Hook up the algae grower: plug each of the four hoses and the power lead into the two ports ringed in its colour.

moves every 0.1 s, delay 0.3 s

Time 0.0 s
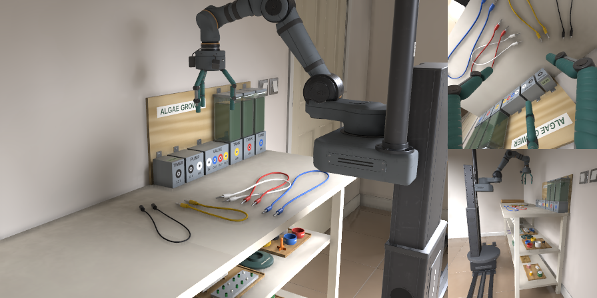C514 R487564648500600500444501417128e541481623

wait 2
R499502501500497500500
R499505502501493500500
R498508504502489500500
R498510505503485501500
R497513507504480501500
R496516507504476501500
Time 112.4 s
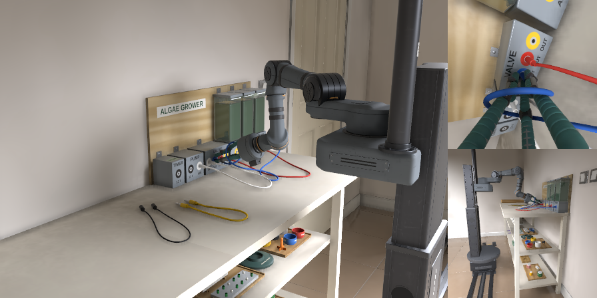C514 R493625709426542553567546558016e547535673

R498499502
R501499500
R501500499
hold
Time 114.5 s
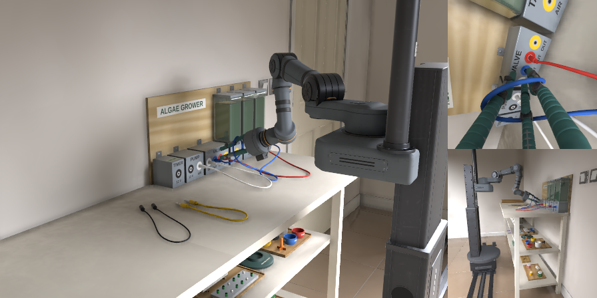C514 R501618704427545551568545558029e554523674

R524494482490500485500
R523495482490500485500
R520496483489500485500
R519497483489500485500
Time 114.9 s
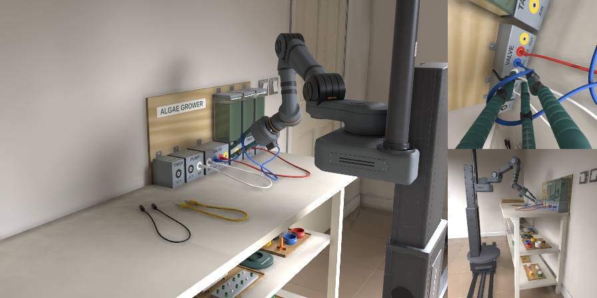C514 R512614697438565543576538553029e558505667

R516498485490500486500
R514499487491500487500
R511499490492500489500
R508499492493500491500
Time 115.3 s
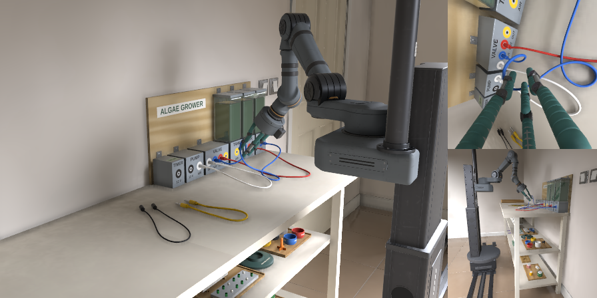C514 R522612689454583532583528548029e559491656

R507500494494500493500
R505501495496500494500
R503501497498500496500
hold
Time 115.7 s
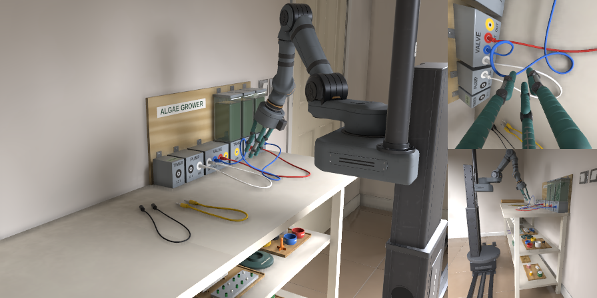C514 R526612685467592523587520545029e559487652

R500500500
hold
hold
hold
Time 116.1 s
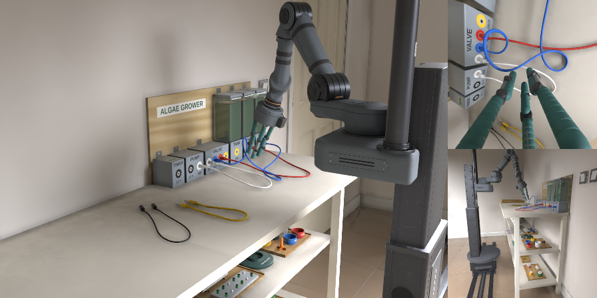C514 R528612684472594520588517545029e559487651

hold
hold
hold
hold
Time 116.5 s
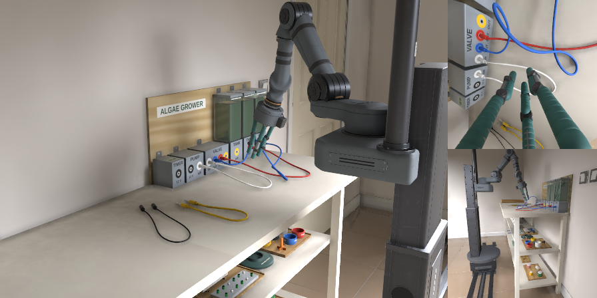C514 R528612684472594520588517545029e559487651

hold
hold
hold
hold
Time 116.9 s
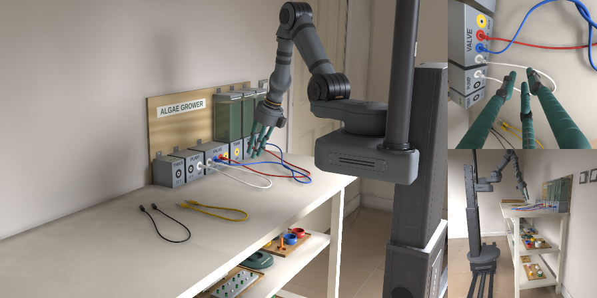C514 R528612684472594520588517545029e559487651

R499500499500499500500
R498501496500496498500
R497504491501490496500
R496507486502483493500
R495510480502477491500
R494511475502471489500
